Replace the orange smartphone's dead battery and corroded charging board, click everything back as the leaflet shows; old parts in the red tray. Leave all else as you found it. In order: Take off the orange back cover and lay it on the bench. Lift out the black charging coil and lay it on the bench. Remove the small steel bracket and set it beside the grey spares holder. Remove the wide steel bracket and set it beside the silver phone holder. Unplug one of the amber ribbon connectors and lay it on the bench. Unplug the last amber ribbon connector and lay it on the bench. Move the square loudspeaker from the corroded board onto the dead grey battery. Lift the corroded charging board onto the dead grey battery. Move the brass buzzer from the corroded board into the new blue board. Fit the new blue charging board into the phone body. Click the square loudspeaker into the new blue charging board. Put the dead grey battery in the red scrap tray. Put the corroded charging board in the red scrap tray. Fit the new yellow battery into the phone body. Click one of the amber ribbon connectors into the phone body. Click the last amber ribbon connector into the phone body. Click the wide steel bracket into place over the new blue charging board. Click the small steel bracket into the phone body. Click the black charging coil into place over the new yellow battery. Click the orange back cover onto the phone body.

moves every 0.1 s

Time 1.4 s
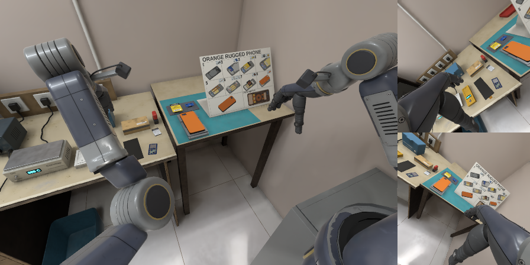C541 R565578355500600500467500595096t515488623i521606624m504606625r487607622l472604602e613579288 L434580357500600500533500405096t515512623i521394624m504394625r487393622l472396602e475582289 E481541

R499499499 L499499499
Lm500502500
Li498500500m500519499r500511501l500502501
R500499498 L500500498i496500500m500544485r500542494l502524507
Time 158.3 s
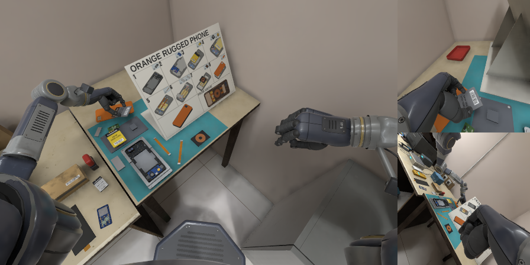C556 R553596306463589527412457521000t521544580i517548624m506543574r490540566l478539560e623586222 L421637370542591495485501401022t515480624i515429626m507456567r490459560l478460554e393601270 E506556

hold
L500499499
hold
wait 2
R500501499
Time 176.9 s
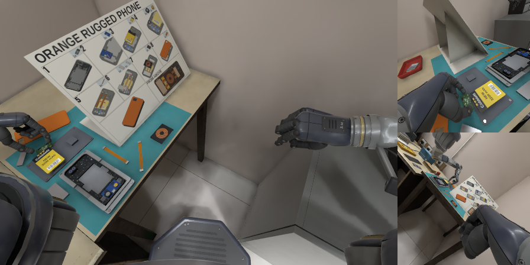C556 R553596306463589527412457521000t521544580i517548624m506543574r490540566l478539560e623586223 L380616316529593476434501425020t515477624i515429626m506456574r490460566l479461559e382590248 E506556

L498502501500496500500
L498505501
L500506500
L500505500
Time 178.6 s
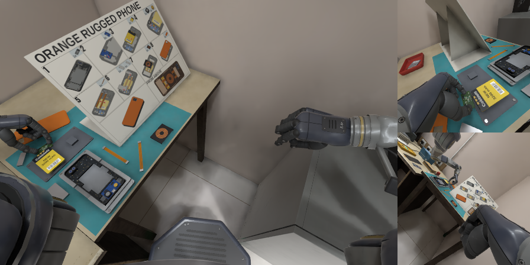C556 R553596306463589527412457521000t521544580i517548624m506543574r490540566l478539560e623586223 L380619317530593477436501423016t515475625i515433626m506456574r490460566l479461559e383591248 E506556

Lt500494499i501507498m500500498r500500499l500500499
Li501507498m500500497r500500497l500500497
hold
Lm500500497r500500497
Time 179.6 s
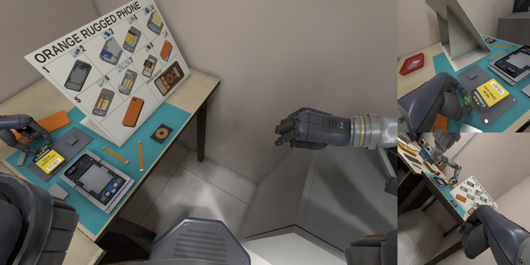C556 R553596306463589527412457521000t521544580i517548624m506543574r490540566l478539560e623586223 L380619317530593477436501423016t515475625i515433626m506456568r490459560l479460554e383591248 E506556

L499498499
L499496499e498495498
L499493500t500495499i500505499
L498490502m500500501r500500501l501501501
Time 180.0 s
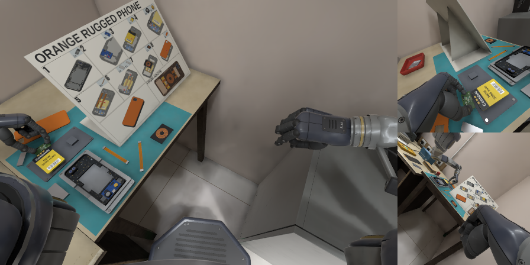C556 R553596306463589527412457521000t521544580i517548624m506543574r490540566l478539560e623586223 L379617317529593477436501423016t515476625i515433626m506456566r490458559l478459554e382590247 E506556

L497484507
L495480511500499500500m500500502
L495485515500494500500
L496492518500488500500
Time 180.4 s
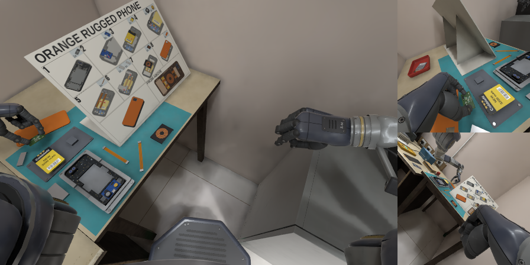C556 R553596306463589527412457521000t521544580i517548624m506543574r490540566l478539560e623586223 L377611321530593477438501422016t515476625i515433626m506456567r490459560l479460554e381585252 E506556

L496496523500484500500
L496497528500482500500e500499506
L496498530500482499500e500498507
L496498531501482499500e500499508
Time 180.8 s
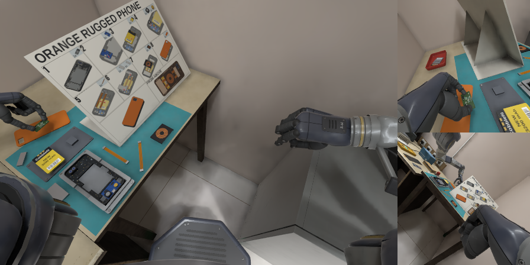C556 R553596306463589527412457521000t521544580i517548624m506543574r490540566l478539560e623586223 L375609334536592486462500408016t515476625i515433626m506456568r490459560l479460554e381585255 E506556

L497498531501481500500
L498498530500481500500
L500498531500482500500t500494498i501506498
L501498532501482500500t500493498i501507498m500500499
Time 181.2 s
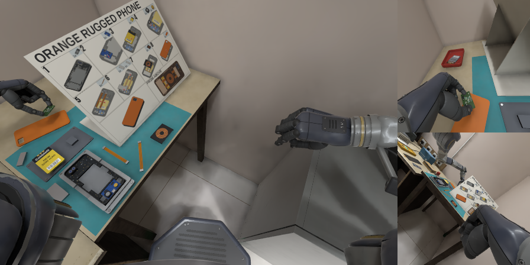C556 R553596306463589527412457521000t521544580i517548624m506543574r490540566l478539560e623586223 L374609349539592496489500401016t515476625i515433626m506456568r490459560l479460554e381585259 E506556

L503498534501482499500l500500499
L504498536501482498500r500500499e502498513
L506499536501482498500e502497514
L507500535500482499500e503498515
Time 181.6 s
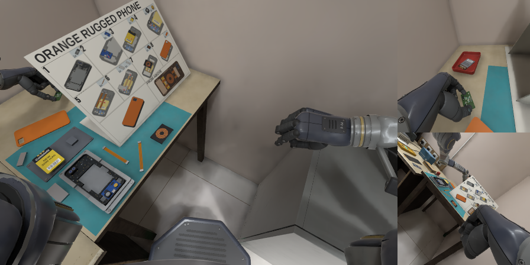C556 R553596306463589527412457521000t521544580i517548624m506543574r490540566l478539560e623586223 L376609365541591508516501401016t515476624i515433625m506456567r490459559l478460554e382585265 E506556

L507500534500483499500e504498516
L507499532501484499500e503496517
L506500531501488498500e504494519
L506500531501492498500
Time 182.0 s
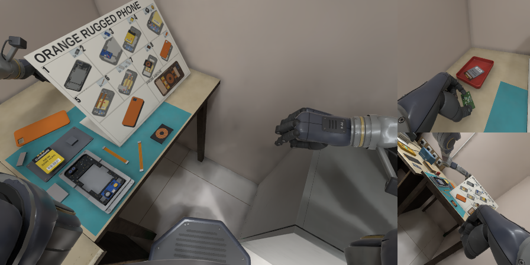C556 R553596306463589527412457521000t521544580i517548624m506543574r490540566l478539560e623586223 L379609380541590517538500407016t515476624i515433625m506456567r490459559l478460554e384582273 E506556

L506500531502493499500t500494499i500505499
L506500530502493499500r500500501l500500501
L506500530501494499500t500493499i501506499
L506500530501494499500i501507499
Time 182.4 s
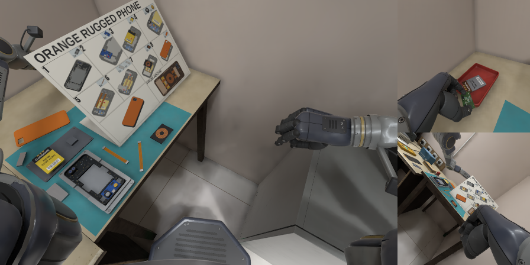C556 R553596306463589527412457521000t521544580i517548624m506543574r490540566l478539560e623586223 L381609394541588522547500412016t515476624i515433626m506456567r490459560l478460554e388580284 E506556

L506500530502494499500
L506500529502494498500r500500499l501500499
L504500523501495499500i501507498
L503499516501496500500
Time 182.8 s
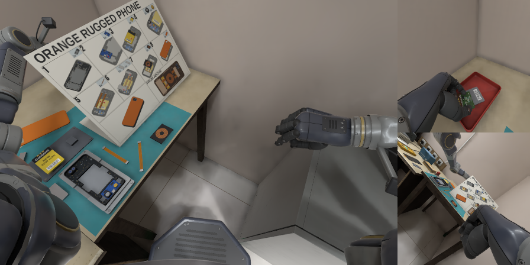C556 R553596306463589527412457521000t521544580i517548624m506543574r490540566l478539560e623586223 L383610407541587527554501416016t515476625i515433626m506456567r490459559l479460554e394577295 E506556

L502499508t501494499i501506499
L501499501500499500500l500500501
Lm500500501r500500501
hold
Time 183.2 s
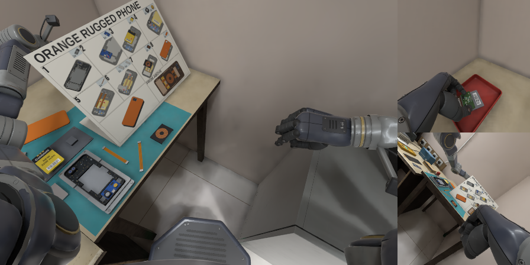C556 R553596306463589527412457521000t521544580i517548624m506543574r490540566l478539560e623586223 L384609409541587528556501417016t515476625i515433626m506456567r490459560l478460554e396576297 E506556

L500500499
L499506501
L498512503
L499514502
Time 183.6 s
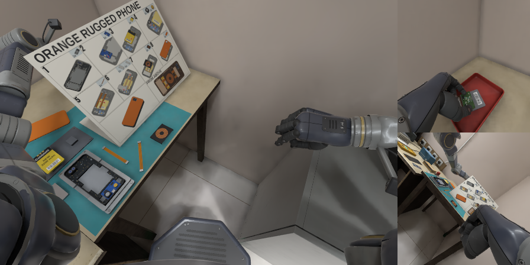C556 R553596306463589527412457521000t521544580i517548624m506543574r490540566l478539560e623586223 L383613410541587528556501417016t515476625i515433626m506456567r490459560l478460554e397577298 E506556

L500512500
L500509498
L500505499e500499500
hold
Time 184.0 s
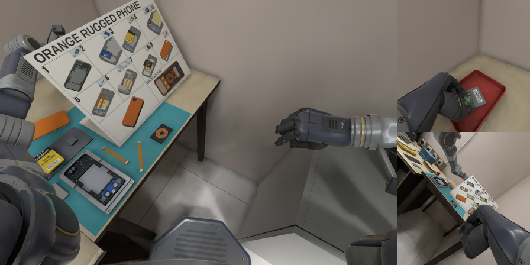C556 R553596306463589527412457521000t521544580i517548624m506543574r490540566l478539560e623586223 L383617410541587528556501417016t515476625i515433626m506456567r490459560l478460554e397578298 E506556

L500499499
hold
hold
Lt500495499i500505498m500500501r500500501l501500501
L501498499t500498499i500501499m500500502r500500502
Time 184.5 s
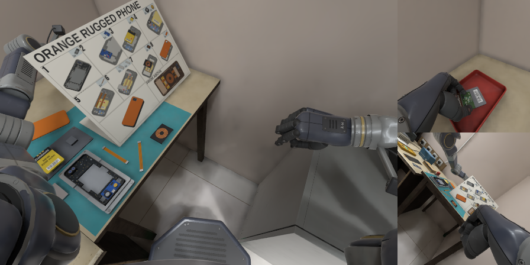C556 R553596306463589527412457521000t521544580i517548624m506543574r490540566l478539560e623586223 L383617410541587528556501417016t515476625i515433626m506456568r490459560l478460555e397577298 E506556

L501497499t500500499i500497499m500500505l501502503
L500495499t500501500i500496500m500500505r500500502
L500490499t500502500i500496500m500500505r500500502l500501503
L500484497i500498500m500500502r500500502
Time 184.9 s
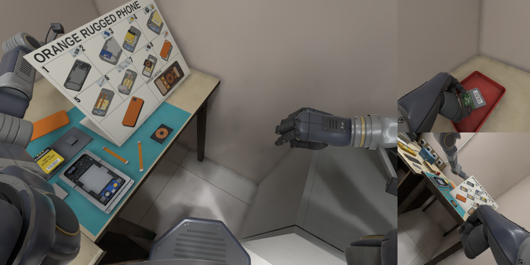C556 R553596306463589527412457521000t521544580i517548624m506543574r490540566l478539560e623586223 L383615410541587528556501417018t515477624i515429625m507457573r490459563l479462558e397577298 E506556

L499481492m500500501r500500502
L498481485500501500500r500500502l500499501
L497487474500504501500
L497495464499506502500r500501501
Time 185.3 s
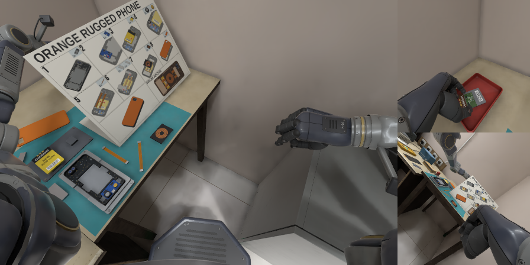C556 R552596306463589527412457521000t521544580i517548624m506543574r490540566l478539560e623586223 L382608404541587527554501416020t515478624i515429625m507457574r490459565l479461559e392577292 E506556

L496500456498509503500e481510464
L496500450498511503500
L498501447498511503500
L499501447498511503500
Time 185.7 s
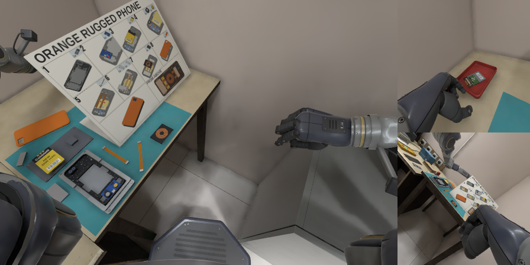C556 R553596306463589527412457521000t521544580i517548624m506543574r490540566l478539560e623586223 L381608386540589521543502410020t515478624i515429625m507457574r490460566l479461559e384583274 E506556

L500500448498514502500e493510463
L501500449499517500500e495508466
L502500449500518499500e498510468
L503500448500517499500e500510469
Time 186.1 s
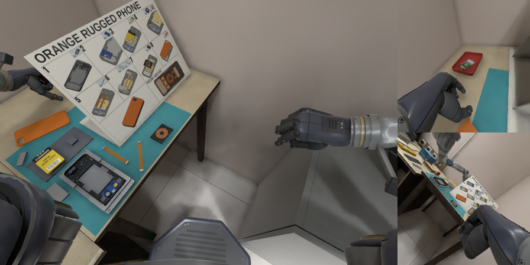C556 R553596306463589527412457521000t521544580i517548624m506543574r490540566l478539560e623586223 L381609363540591511523501403020t515478624i515429625m507457574r490460566l479461559e382587258 E506556

L503499447499516500500
L503499448499516500500
L503499453500515499500
L503500460500513499500e503504479
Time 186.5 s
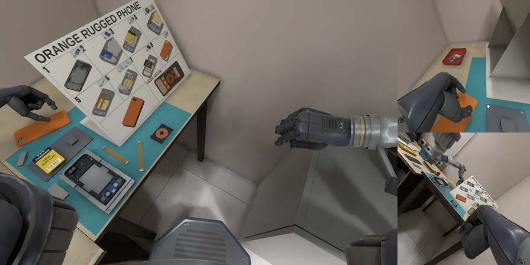C556 R553596306463589527412457521000t521544580i517548624m506543574r490540566l478539560e623586223 L382608341542591501500501400020t515478624i515429625m507457574r490460566l479461559e383592246 E506556

L502500470499510499500e501500485
L501500481499507499500
L500499491
L501499497500501500500
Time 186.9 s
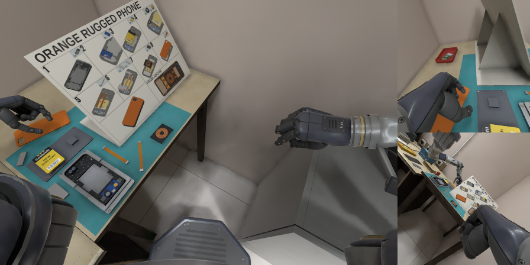C556 R553596306463589527412457521000t521544580i517548624m506543574r490540566l478539560e623586223 L382609330542591495488501401020t515478624i515429625m507457574r490460566l479461559e384592241 E506556

hold
hold
L500500499
R500498499
R500495499e500495500 L500500499e501497499
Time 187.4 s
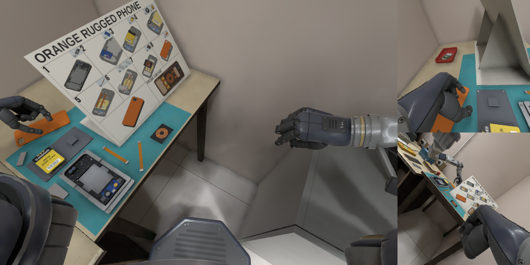C556 R553596306463589527412457521000t521544580i517548624m506543574r490540566l478539560e623586223 L382609329542591495487501401020t515478624i515429625m507457574r490460566l479461559e384592241 E506556

R500492499e500491500 Le502495499
R501489499e500489500 Le504494499
R501487499e500487500 Le504494499
R501484499e500484500 Le505492498
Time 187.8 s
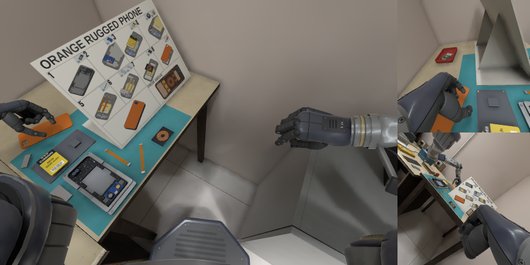C556 R553596306463589527412457521000t521544580i517548624m506543574r490540566l478539560e623586223 L382613329542591495487501401020t515478624i515429625m507457574r490460566l479461559e385594241 E506556

R500482499e500482500 Le505491498
R500481499e500481500 Le506490498
R500480499e500481500 Le506489499
R500479499e500480500 Le506488499
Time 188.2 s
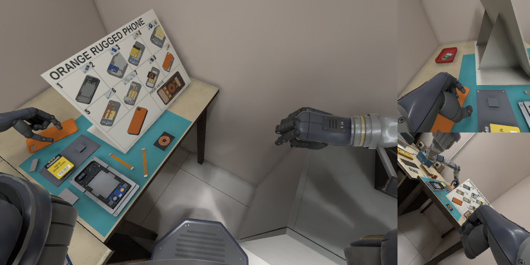C556 R553596306463589527412457521000t521544580i517548624m506543574r490540566l478539560e623586223 L382622329542591495487501401020t515478624i515429625m507457574r490460566l479461559e388598240 E506556

R500479499e500480500 Le506488499
R501480499e500480500 Le506488499
R501481499e500481500 Le506488499
R500483499e500483500 Le505489500
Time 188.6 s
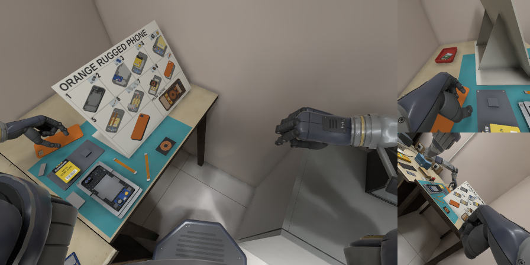C556 R553596306463589527412457521000t521544580i517548624m506543574r490540566l478539560e623586223 L382631329542591495487501401020t515478624i515429625m507457574r490460566l479461559e390602240 E506556

R500485499e500485500 Le504490500
R500487499e500487500 Le503492500
R501490499e500490500 L500498499e503493500
R501493499e500493500 Le502495500
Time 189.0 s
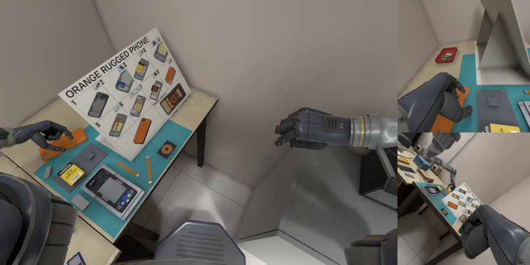C556 R553596306463589527412457521000t521544580i517548624m506543574r490540566l478539560e623585223 L382636329542591495487501401020t515478624i515429625m507457574r490460566l479461559e392603240 E506556

R500496499
R500498499
hold
hold
L501499500
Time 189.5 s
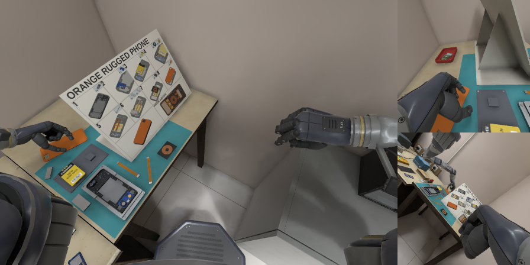C556 R553596306463589527412457521000t521544580i517548624m506543574r490540566l478539560e623586223 L382637329542591495487501401020t515478624i515429625m507457574r490460566l479461559e392604240 E506556

L502499503 B499500502
L505499508500501500500 B497499506
L507499513500502500500 B495497511
L509499518500503500500 B493497514
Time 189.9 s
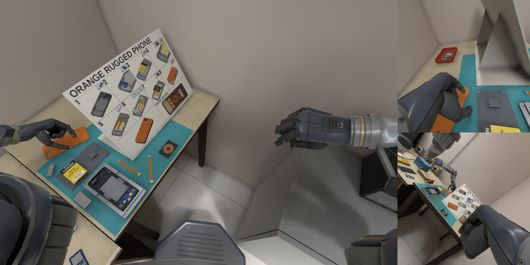C556 R553596306463589527412457521000t521544580i517548624m506543574r490540566l478539560e624586223 L384637332542591495486500401020t515478624i515429625m507457574r490460566l479461559e391604242 E506556

L511498522500504500500 B491497517
L513498524501504500500 B490496519
L513499525501504500500e496494521 B490495520
L514499525500504500500e497493523 B490496520
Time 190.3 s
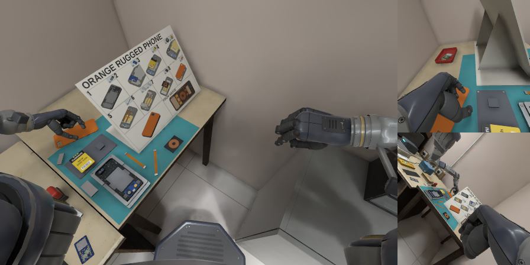C556 R553596306463589527412457521000t521544580i517548624m506543574r490540566l478539560e623586223 L389637344542591492480501402020t515478624i515429625m507457574r490460566l479461559e389601252 E506556

L515499523500503500500e498494522 B490496519
L513500520501503500500 B491496517
L510500516 B493497514
L508499512500502500500 B495498511
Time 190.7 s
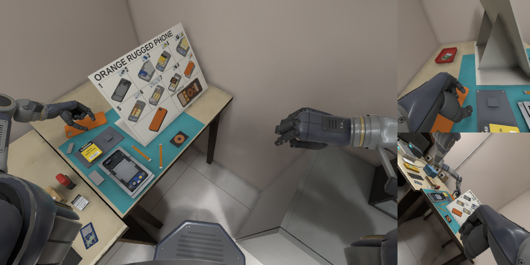C556 R553596306463589527412457521000t521544580i517548624m506543574r490540566l478539560e623586223 L395637353541590490475501403020t515478624i515429625m507457574r490460566l479461559e389600261 E506556

L505499507 B497499507
L502499503
L501499501 B500500501
L502499502 B500500502
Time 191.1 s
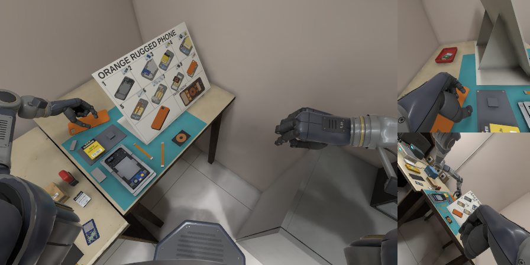C556 R553596306463589527412457521000t521544580i517548624m506543574r490540566l478539560e623586223 L396637355541590489474501403020t515478624i515429625m507457574r490460566l479461559e389599263 E506556

L505499503500501501500 B500500504
L507499504500502501500 B500500506
L508499505501502500500 B500500508
L509499506501502500500 B499501510
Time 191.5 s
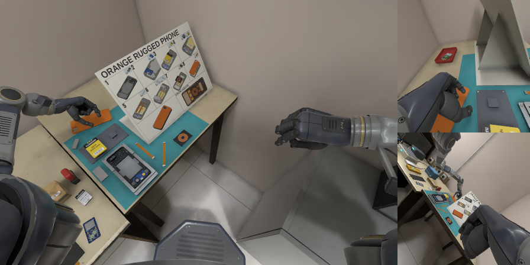C556 R553596306463589527412457521000t521544580i517548624m506543574r490540566l478539560e623586223 L399637357540591489472501404020t515478624i515429625m507457574r490460566l479461559e389599265 E506556

L511500507500502500500 B499501511
L512499508500502500500 B499500512
L514499510500503500500 B499500514
L516499511500503500500 B499501515
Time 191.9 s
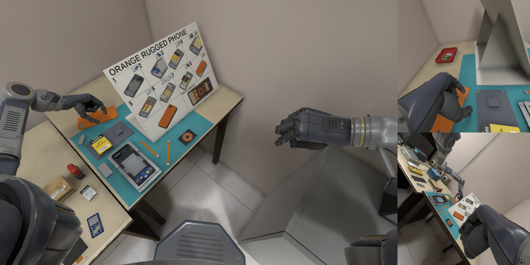C556 R553596306463589527412457521000t521544580i517548624m506543574r490540566l478539560e623586223 L404637361540591487468501405020t515478624i515429625m507457574r490460566l479461559e391598269 E506556

L518499511500503500500 B499501516
L519500511500503500500e502496513 B499501518
L520499512500504500500 B499501519
L521499513501504500500 B499501520
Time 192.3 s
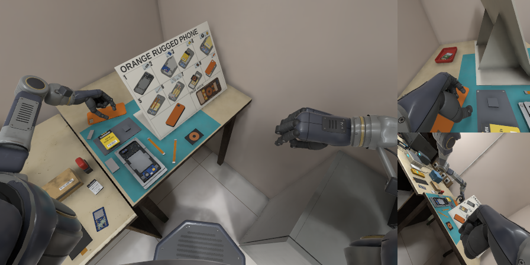C556 R553596306463589527412457521000t521544580i517548624m506543574r490540566l478539560e623586223 L412637367539591485463500407020t515478624i515429625m507457574r490460566l479461559e392597275 E506556

L522499513501504500500 B499501521
L523499513500504500500 B498501522
L525499513500504500500 B498501522
L525499512500505500500 B499501523
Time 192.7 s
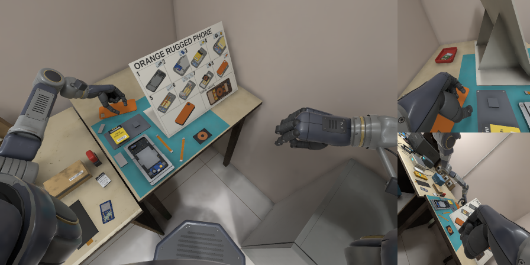C556 R553596306463589527412457521000t521544580i517548624m506543574r490540566l478539560e623586223 L422637373538591482457500410020t515478624i515429625m507457574r490460566l479461559e395596282 E506556

L526499513500505500500 B499501523
L527500513500504500500e509494518 B498501524
L527499512501504500500 B498501524
L527498511501505500500 B499501524
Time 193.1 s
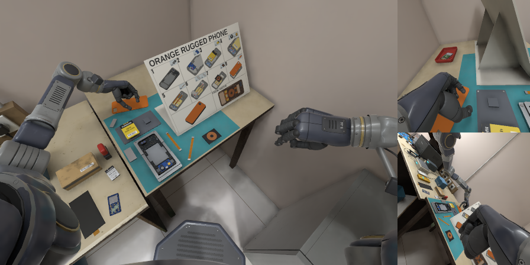C556 R552596306463589527412457521000t521544580i517548624m506543574r490540566l478539560e623586222 L434637378537591480451500413020t515478624i515429625m507457574r490460566l479461559e399594290 E506556

L528499511500505500500 B499501524
L528500511500505500500 B498501524
L528500510500505500500 B498501524
L527499509501504500500 B499501523
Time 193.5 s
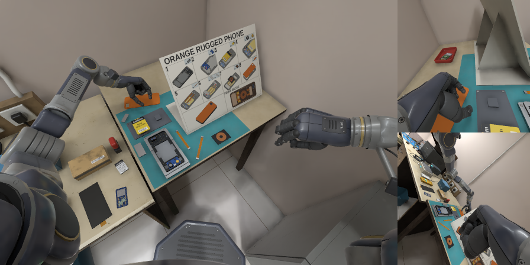C556 R552596306463589527412457521000t521544580i517548624m506543574r490540566l478539560e623586222 L446638383535591476444500417020t515478624i515429625m507457574r490460566l479461559e406593298 E506556

L526498509501504500500 B499501523
L526499508500504500500 B498501522
L526499507500504500500e515493515 B498501522
L525499506501504500500e515493514 B499501521
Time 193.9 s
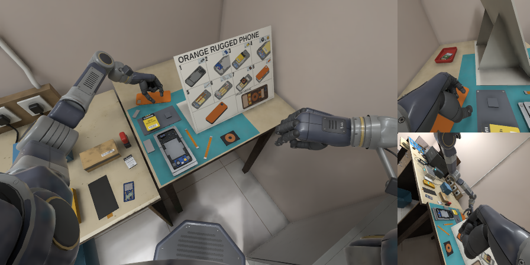C556 R552596306463589527412457521000t521544580i517548624m506543574r490540566l478539560e623586222 L458637387533591474439500421020t515478624i515429625m507457574r490460566l479461559e412590305 E506556

L523499506501504499500e516494514 B499501520
L522500505500504500500 B499501519
L521500504500503500500 B499501518
L520499504500503500500 B499501516
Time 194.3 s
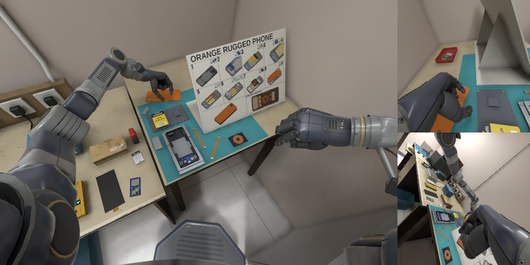C556 R552596306463589527412457521000t521544580i517548624m506543574r490540566l478539560e623586223 L466637390532591473435501424020t515478624i515429625m507457574r490460566l479461559e418588309 E506556

L518499503500503500500 B499501515
L516498502500503500500 B499501514
L514499502 B499500512
L513499501500502500500 B499500511
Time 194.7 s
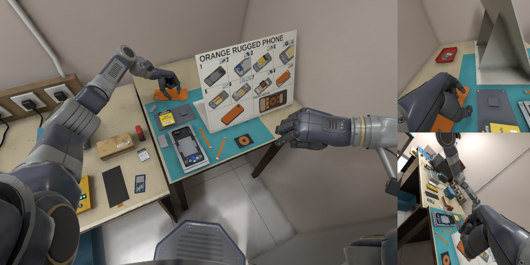C556 R552596305463589527412457521000t521544580i517548624m506543574r490540566l478539560e623586222 L475637392531591471431501427020t515478624i515429625m507457574r490460566l479461559e425586314 E506556

L512499501501502500500 B500500509
L509499501 B500501508
L507500500500501500500 B500501506
L504500499 B499500504
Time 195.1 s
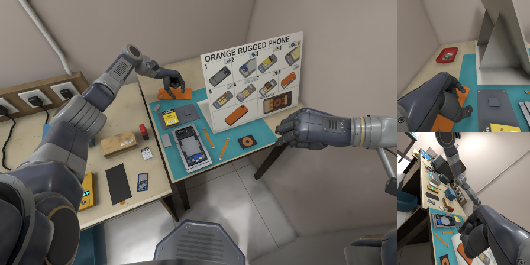C556 R552596306463589527412457521000t521544580i517548624m506543574r490540566l478539560e623586222 L479637393530591471430501429020t515478624i515429625m507457574r490460566l479461559e429586315 E506556

L503499499 B500500503
hold
hold
hold
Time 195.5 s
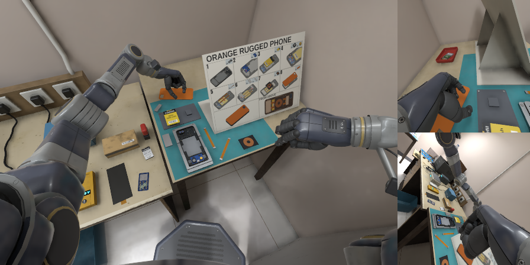C556 R552596305463589527412457521000t521544580i517548624m506543574r490540566l478539560e623586222 L480637393530591471430501429020t515478624i515429625m507457574r490460566l479461559e430585316 E506556

hold
hold
L498500492500503500500t500504500i500496500
L496500485500507500500
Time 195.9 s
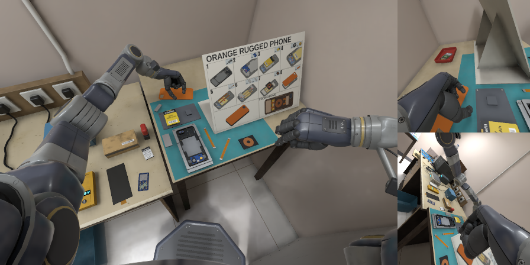C556 R552596305463589527412457521000t521544580i517548624m506543574r490540566l478539560e623586222 L479638391529591470427501431022t515479624i515427625m507457574r490460566l479461559e429586315 E506556

L492501475500511500500
L489501467500515500500
L488501463500517500500
L489501463500518500500
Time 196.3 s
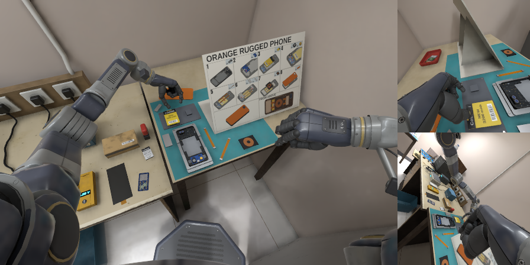C556 R552596305463589527412457521000t521544580i517548624m506543574r490540566l478539560e623586222 L475638377522591465414501449025t515481624i515425625m507457574r490460566l479461559e422590310 E506556

L492502470500516499500
L494504479499512499500e496500498
L496507485499507500500
L496508489
